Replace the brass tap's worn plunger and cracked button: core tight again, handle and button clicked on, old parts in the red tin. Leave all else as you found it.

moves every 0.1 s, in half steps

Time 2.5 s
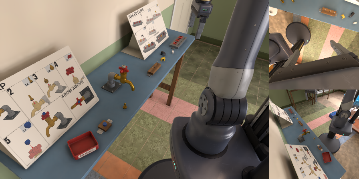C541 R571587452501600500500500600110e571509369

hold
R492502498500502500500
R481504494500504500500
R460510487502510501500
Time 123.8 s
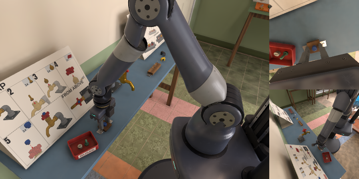C541 R476667380500600500550500587034e511531368

hold
R503500499
R500500500500500500466
hold
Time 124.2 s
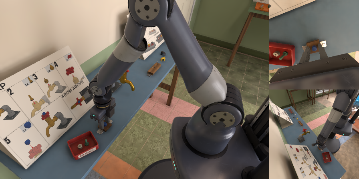C541 R476667380500600500550500587026e511532369

hold
hold
hold
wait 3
R503486499
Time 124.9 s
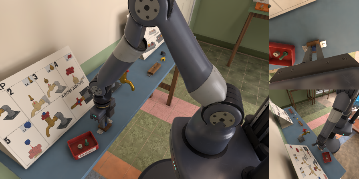C541 R476667380500600500550500587016e511532368

R502468501
R505440510
R509420524
R516414547
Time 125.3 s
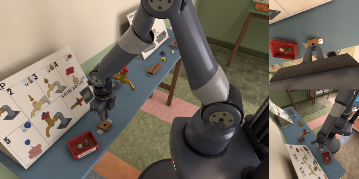C541 R476655382500600500550500587016e520524367

R520422567
R524430577
R524432581
R526432584
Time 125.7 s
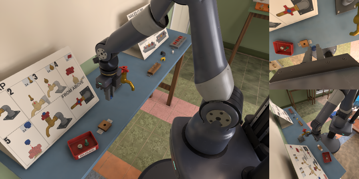C541 R481638398500600500550500587016e532518371

R528436584
R526444588
R527450593
R530462598
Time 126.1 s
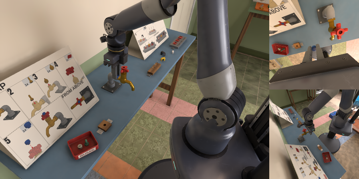C541 R487626418500600500550500587016e540516375

R530476598
R526492588
R520506569
R512518542502500501500
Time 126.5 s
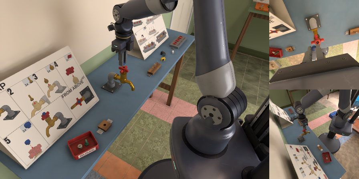C541 R493623437500600499550500587016e540519384

R505524516
R503516503
hold
hold
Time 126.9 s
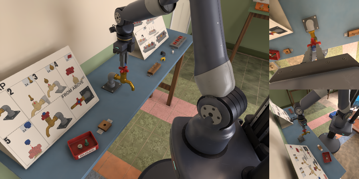C541 R494627439500600500550500587016e540520386

R501504498
R501510498
R501514498
R501516498
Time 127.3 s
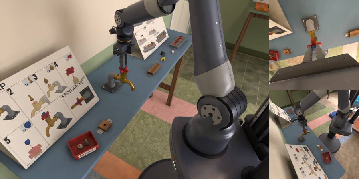C541 R494629439500600500550500587016e539521386

R500516500
R501514498
R501510498
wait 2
R501506498
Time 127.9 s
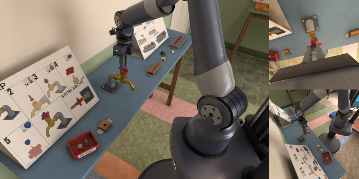C541 R493630439500600500550500587016e538521387

R501500498
R501498498
hold
R500496500
hold
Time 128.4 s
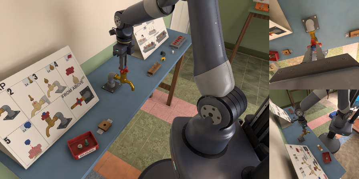C541 R493630439500600500550500587016e538521387

hold
hold
R503492499
R503488499
R503490499
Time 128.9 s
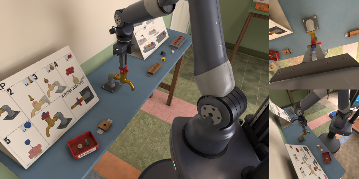C541 R494628439500600500550500587016e539521386

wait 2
R500500500
hold
R500508500
R501514498
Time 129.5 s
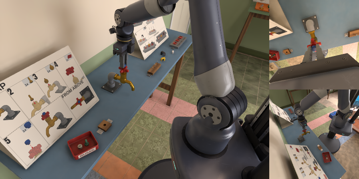C541 R494629439500600500550500587016e539521387

R501518498
R501516498
R501514498
hold
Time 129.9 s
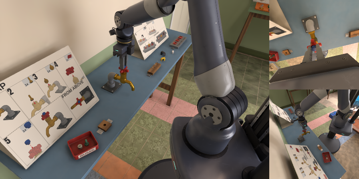C541 R493630439500600500550500587016e538521387

hold
R503508499
R503502499
R501498498
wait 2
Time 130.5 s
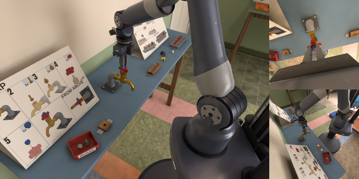C541 R493630439500600500550500587016e538521387

R501496498500500500514
hold
R502498501
hold
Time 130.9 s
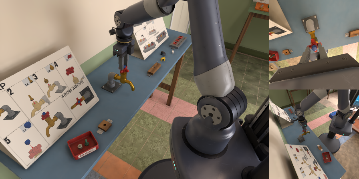C541 R494630439500600500550500587030e539521387

hold
hold
R501488498500500500540
R501474498500500500540
R505452497500500500540
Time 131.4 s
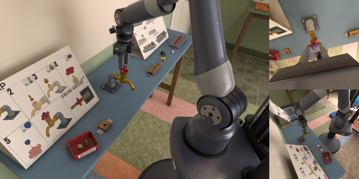C541 R494627439500600500550500587040e539520386

R510434495500500500540
R518426489500500500540
R526432483500500500540
R523450486500500500540
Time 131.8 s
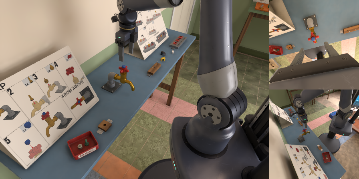C541 R497612437500600501550500587076e546515379

R515472492498500499534
R506486495
R501496498500500500500
hold
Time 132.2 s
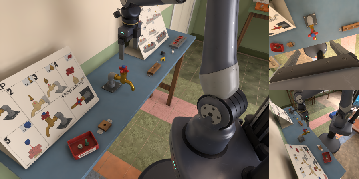C541 R499608436500600500550500587110e548514377

hold
hold
hold
hold
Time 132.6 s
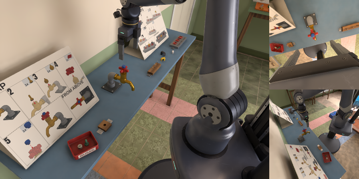C541 R499608436500600500550500587110e548514377

hold
hold
hold
hold
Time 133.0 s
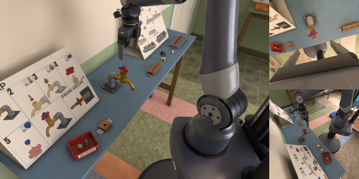C541 R499608436500600500550500587110e548514377

done
